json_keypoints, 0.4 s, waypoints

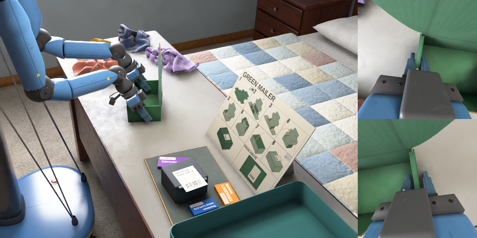R 512 -103 26, 49 -17 -86, -22 -97 6, 30. L 561 104 42, 54 -5 -84, -22 -97 -9, 15. Base. Camera 190 -1535 1022, 25 78 -57, 95 -30 1
{"right": {"points": [453.5, -83.2, 128.9, 517.9, -78.8, 24.7, 507.0, -127.4, 27.8]}, "left": {"points": [495.9, 110.0, 142.8, 556.8, 87.2, 40.5, 564.7, 121.4, 43.6]}, "base": [0.0, 0.0, 0.000]}

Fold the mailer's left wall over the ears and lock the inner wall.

{"right": {"points": [449.4, -81.4, 165.2, 515.0, -76.1, 61.8, 504.6, -124.9, 64.7]}, "left": {"points": [495.9, 109.8, 142.4, 555.1, 80.8, 39.1, 566.0, 129.6, 43.8]}, "base": [0.0, 0.1, 0.000]}
